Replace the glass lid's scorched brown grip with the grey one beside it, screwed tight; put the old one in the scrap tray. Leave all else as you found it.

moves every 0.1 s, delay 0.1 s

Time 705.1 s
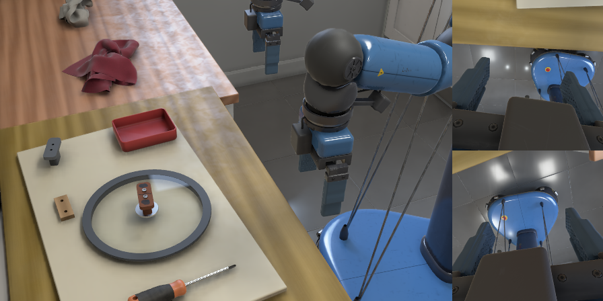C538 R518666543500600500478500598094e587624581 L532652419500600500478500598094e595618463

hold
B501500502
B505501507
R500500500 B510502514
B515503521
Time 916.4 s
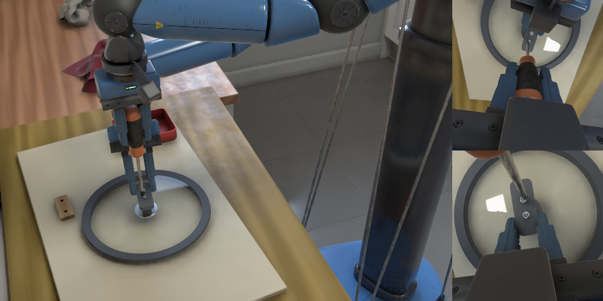C538 R457686455514581443403500475026e518624523 L458648448499600501594500534029e538588451

hold
L502508501500520500500
L502508501500539500500
L502508501500546500500
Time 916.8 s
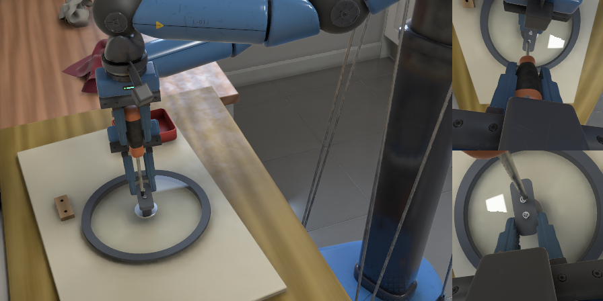C538 R457686455514581443403500475026e518624523 L458648448499600501599501514029e538588451

L502508500501543499500
L502508500501527499500
hold
L502508501500502500500
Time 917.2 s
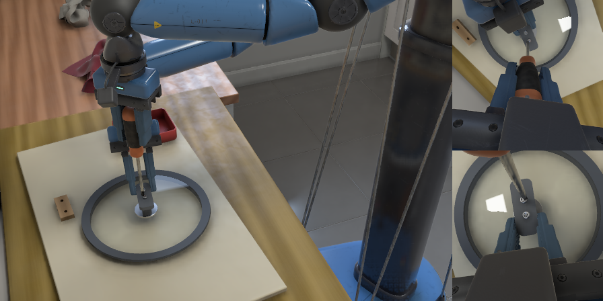C538 R457686455514581443403500475026e518624523 L458648448500600502594500466029e537587451

hold
hold
L502508500501520499500
L502508500501539499500
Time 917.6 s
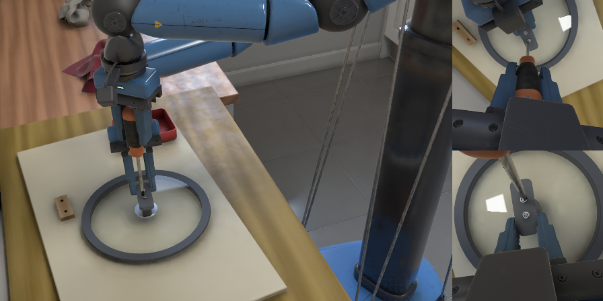C538 R457686455514581443403500475026e518624523 L458648448500600501592500462029e538587451

L502508500501546499500
L502508500500543499500
L502508500500527500500
L503508500500510500500
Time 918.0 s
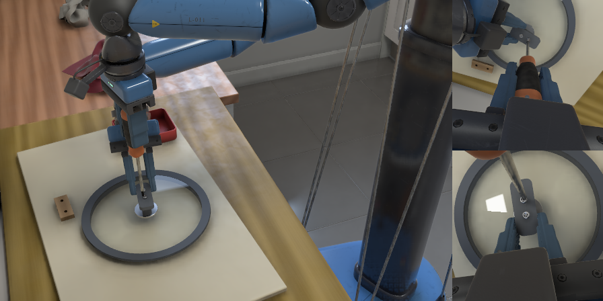C538 R457686455514581443403500475026e518624523 L458648448501600501553500415029e536586451

hold
hold
L502508500500515499500
L502508500500528499500
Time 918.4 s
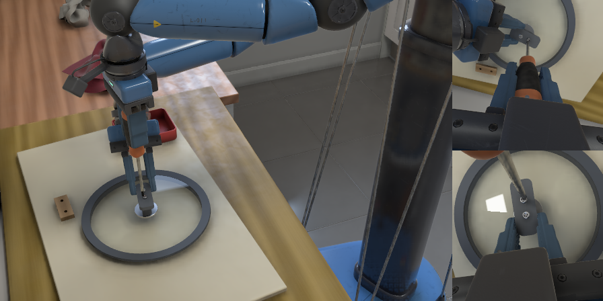C538 R457686455514581443403500475026e518624523 L458648448501600501547500412029e537587451

L502508500500521499500
hold
hold
L502508500500498499500
